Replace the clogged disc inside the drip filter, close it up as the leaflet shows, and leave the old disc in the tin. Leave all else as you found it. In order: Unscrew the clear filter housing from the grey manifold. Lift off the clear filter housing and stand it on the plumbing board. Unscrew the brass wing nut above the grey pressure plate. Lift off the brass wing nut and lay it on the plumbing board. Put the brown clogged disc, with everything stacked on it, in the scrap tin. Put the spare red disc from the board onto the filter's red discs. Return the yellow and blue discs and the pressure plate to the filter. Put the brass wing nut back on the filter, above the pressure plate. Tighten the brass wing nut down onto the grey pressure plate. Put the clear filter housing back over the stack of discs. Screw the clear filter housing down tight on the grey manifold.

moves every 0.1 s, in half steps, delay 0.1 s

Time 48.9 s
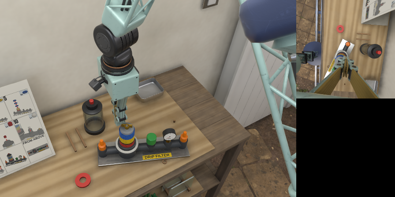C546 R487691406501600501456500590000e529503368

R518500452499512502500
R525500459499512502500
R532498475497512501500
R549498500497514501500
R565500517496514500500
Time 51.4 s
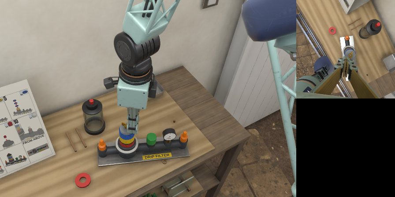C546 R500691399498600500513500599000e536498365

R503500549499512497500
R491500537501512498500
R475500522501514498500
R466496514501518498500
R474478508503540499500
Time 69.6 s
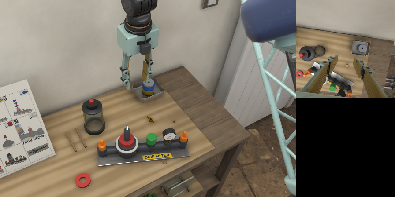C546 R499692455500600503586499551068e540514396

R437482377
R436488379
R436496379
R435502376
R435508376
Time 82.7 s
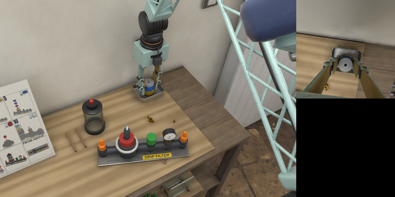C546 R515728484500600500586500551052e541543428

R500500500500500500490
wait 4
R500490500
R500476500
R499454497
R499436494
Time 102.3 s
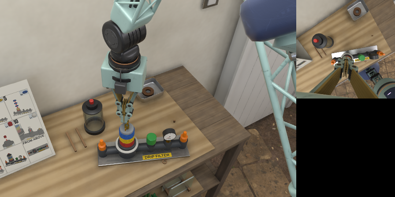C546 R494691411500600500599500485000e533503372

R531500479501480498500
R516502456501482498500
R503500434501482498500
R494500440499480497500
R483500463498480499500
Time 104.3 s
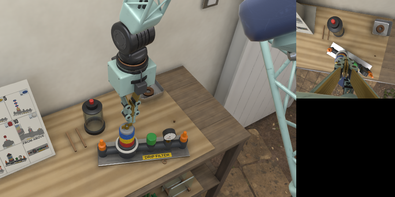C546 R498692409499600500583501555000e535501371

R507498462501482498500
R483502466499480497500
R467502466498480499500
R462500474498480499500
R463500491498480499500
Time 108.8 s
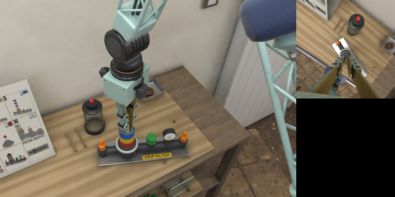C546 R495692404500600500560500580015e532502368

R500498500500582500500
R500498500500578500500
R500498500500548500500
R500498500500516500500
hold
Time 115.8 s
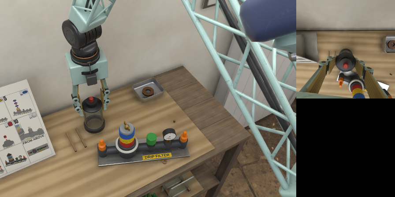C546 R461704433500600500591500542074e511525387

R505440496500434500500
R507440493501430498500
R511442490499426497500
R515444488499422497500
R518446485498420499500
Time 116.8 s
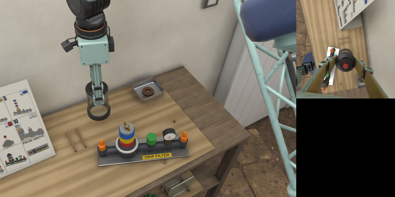C546 R469676426499600500471499596074e527505372

R531462472499420497500
R533464473498420499500
R533466473498420499500
R535468470498420499500
R537470466499420497500
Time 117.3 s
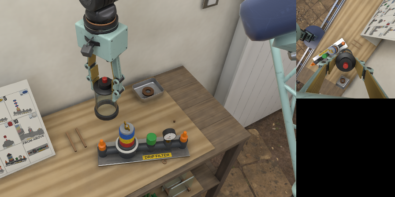C546 R478666419499600500413499549074e537497363

R539472467499420497500
R541474464499422497500
R541476464498426499500
R541480464498428499500
R540488466498432496500
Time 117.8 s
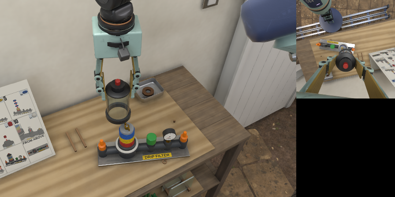C546 R488659409499600501403499477074e548490353

R535498470498442496500
R520512482498462499500
R509518494498480499500
R501512498498492499500
R500502500
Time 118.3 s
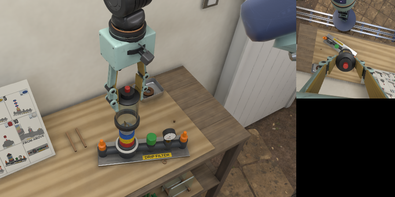C546 R495661404500600500419500442074e552487350

hold
R500498500500500500500
R500502500
R499510502
R498522503
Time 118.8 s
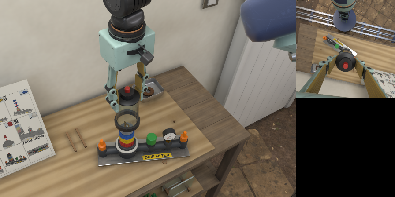C546 R495661404500600500419500441074e551488350

R499542502
R500556500
R500562500
R500562500
R500562500
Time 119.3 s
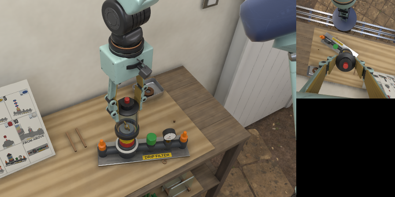C546 R494675404500600499419500441074e544492357

R500560500
R501552498
R500542500
R500530500
R501520498
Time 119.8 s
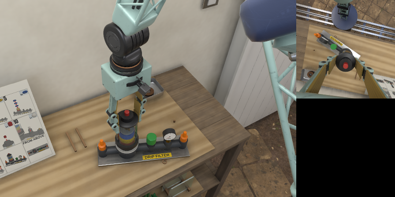C546 R494689404500600500419500441074e534500366

hold
R500504500
hold
hold
R501502498500534500500
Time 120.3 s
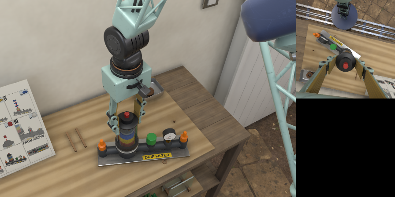C546 R494691404500600500419500441074e533501368

R501502498500568500500
R501502498500582500500
R501502498500582500500
R501502498500580500500
R501502498500580500500
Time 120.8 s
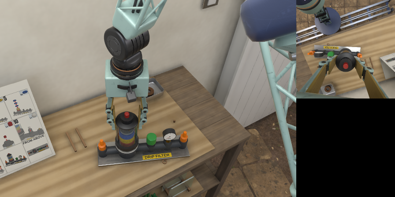C546 R495691404500600501400500501074e533501367

R499502497497580501500
R499502497499580502500
R499502497499580502500
R498502499500580500500
R498502499499580502500
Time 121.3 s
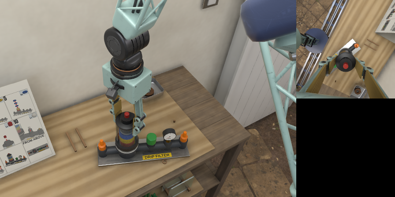C546 R495691404500600500428500569074e533501367

R498502499499580502500
R498502499499578502500
R498502499500578500500
R497502501500580500500
R497502501499580502500
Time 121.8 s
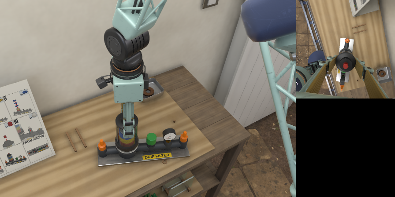C546 R495691404500600500494500600074e533501367

R497502501499580502500
R497502501500580500500
R497502501500580500500
R497502501502580501500
R499502502501580503500
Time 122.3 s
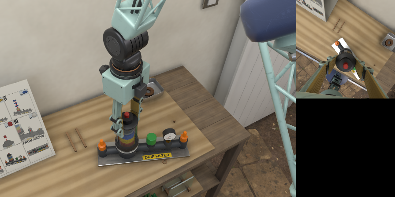C546 R495691404501600500564500576074e532501368

R499502502499580502500
R499502502500580500500
R499502502500580500500
R499502502502580501500
R499502502500580500500
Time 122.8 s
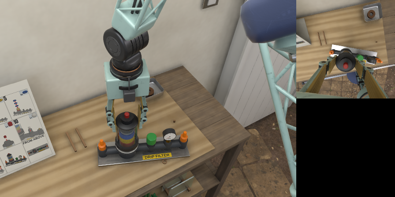C546 R495691404500600500599500511074e532501368

R501502503500580500500
R501502503500580500500
R501502503502580501500
R501502503502582501500
R502502501502582501500
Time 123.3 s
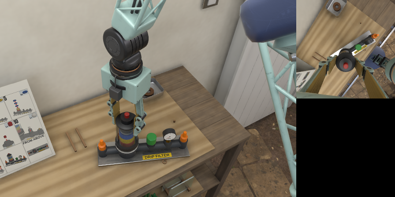C546 R494691404500600500580500440073e532501368

R502502501502582501500
R502502501502584501500
R502502501500584500500
R502502501500582500500
R502502501500582500500
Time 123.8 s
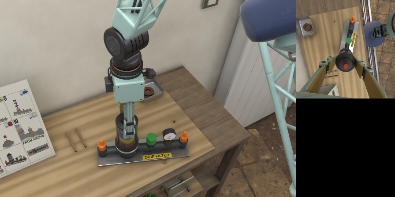C546 R494691404500600500514500401073e533501368

R502502501500582500500
R503502499501582498500
R503504499500570500514
R503502499500538500500
hold
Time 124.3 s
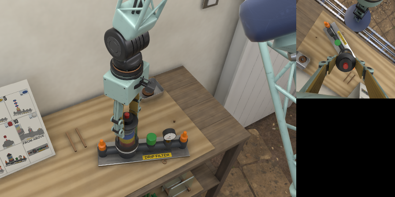C546 R495692404500600500447500415079e533501368

R497500501
R499500502498486499500
R500500500498454499500
R500500500500428500500
R501500498500418500500
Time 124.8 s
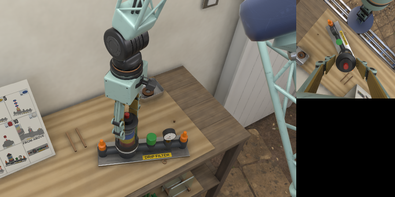C546 R495692404500600500466500406088e532501368

R500500500500418500500
R500500500500418500500
R500500500500418500500
R500500500500418500500
R500500500500418500500
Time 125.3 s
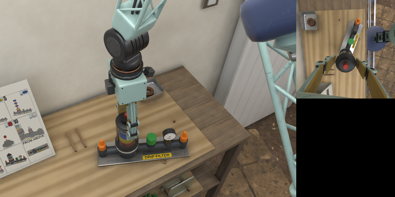C546 R495692404500600500542500409088e532501368

R500500500500418500500
R500500500500420500500
R500500500500420500500
R500500500500420500500
R500500500500422500500
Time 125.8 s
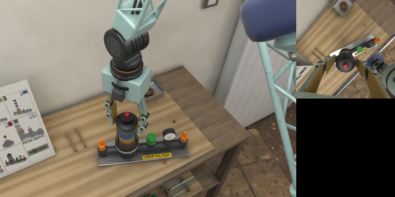C546 R495692404500600500594500465088e532501368

R500500500500422500500
R500500500500422500500
R499500502500422500500
R500500500500422500500
R500500500500420500500
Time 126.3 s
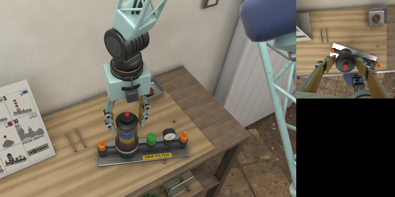C546 R494692404500600500592500539088e532501368

R500500500500420500500
R500500500500422500500
R500500500500422500500
R500500500500422500500
R500500500500422500500
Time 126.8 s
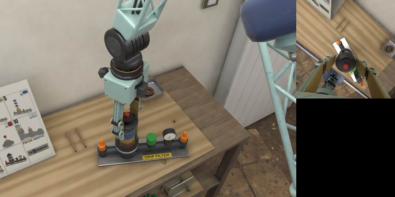C546 R495692404500600500540500592088e532501368

R500500500500422500500
R500500500500422500500
R500500500500422500500
R500500500500422500500
R500500500500422500500
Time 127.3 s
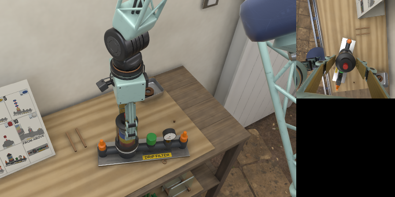C546 R495692404500600500467500594088e532501368

R500500500500422500500
R500500500500420500500
R500500500500422500500
R500500500500422500500
R500500500500422500500
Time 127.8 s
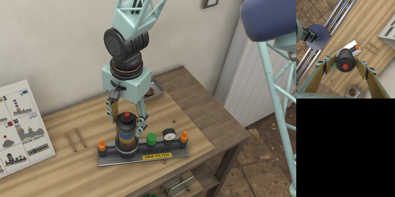C546 R494692404500600500411500546088e532501368

R500500500500420500500
R500500500500422500500
R500500500500422500500
R500500500500420500500
R500500500500418500460
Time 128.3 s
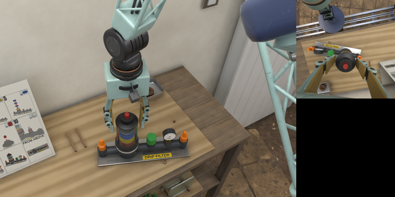C546 R494692404500600500404500473088e532501368

R500500500500440500460
R500500500500474500460
R500500500500494500460
R500500500500500500460
R500500500500502500490
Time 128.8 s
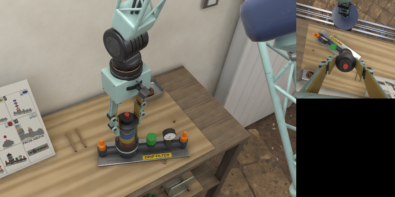C546 R494692404500600500420500440074e532501368

R500500500500502500490
R500500500500500500490
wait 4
R500500500500534500500
R500500500500568500500
R500500500499580502500
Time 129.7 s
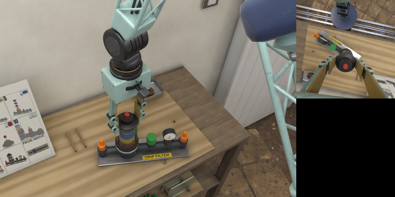C546 R494692404501600500414500449074e532501368

R500502500502580501500
R500502500502580501500
R500502500500580500500
R500502500499580502500
R498502499499580502500
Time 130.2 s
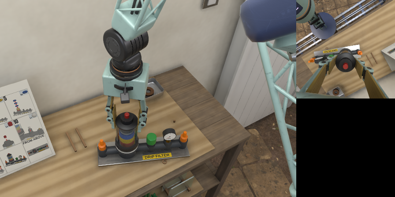C546 R495692404501600500402500522074e532501368

R498502499500578500500
R498502499502578501500
R498502499502580501500
R500502500502580501500
R498502499502580501500
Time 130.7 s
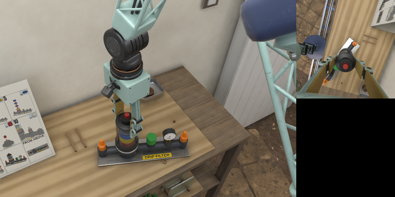C546 R495692404500600500444500583074e532501368

R498502499502578501500
R498502499502578501500
R498502499502580501500
R498502499502580501500
R497500501500578500500
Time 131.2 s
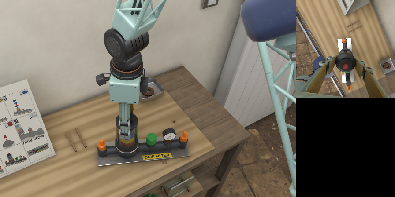C546 R495692404500600500516500599074e532501368

R499500502500578500500
R499502502500580500500
R499502502501580503500
R499502502501578503500
R499502502500578500500
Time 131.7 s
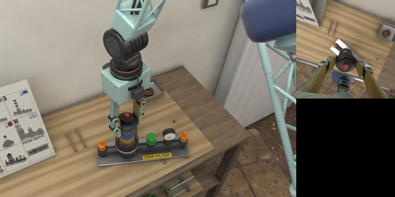C546 R495692404500600500580500561074e532501368

R499502502500578500500
R499502502500578500500
R500502500502580501500
R500502500502580501500
R500502500500578500500
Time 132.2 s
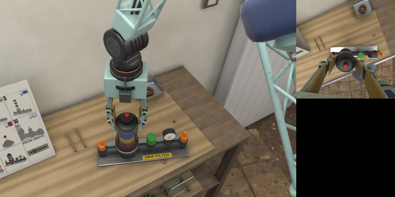C546 R494692404500600500599500490073e532501368

R499502502500578500500
R500502500500580500500
R500502500500580500500
R500502500502580501500
R500502500502580501500
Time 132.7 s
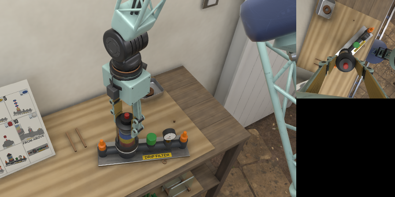C546 R494692404501600500565499424073e532502368

R500502500502580501500
R500502500502582501500
R500502500502582501500
R500502500502582501500
R500502500500582500500
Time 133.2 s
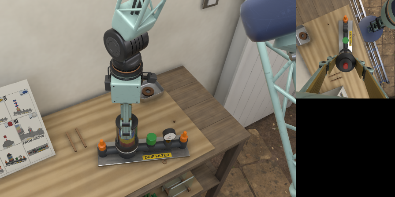C546 R494692404500600500494500400073e532502368

R500502500500574500514
R500502500500544500500
hold
hold
hold
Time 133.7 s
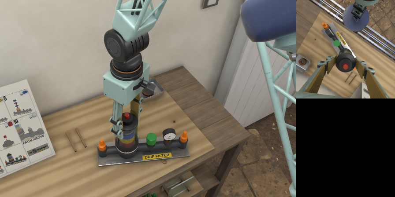C546 R494692404500600500445500416087e532502369

hold
R500500500500492500500
R500500500500462500500
R500500500500432500500
R500500500500420500500
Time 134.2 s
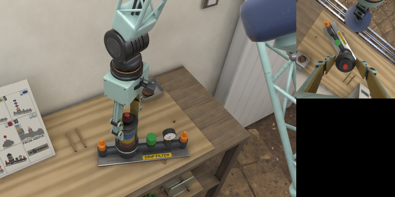C546 R494692404500600500456500410088e532502369

R500500500500418500500
R500500500500418500500
R500500500500418500500
R500500500500418500500
R500500500500418500500
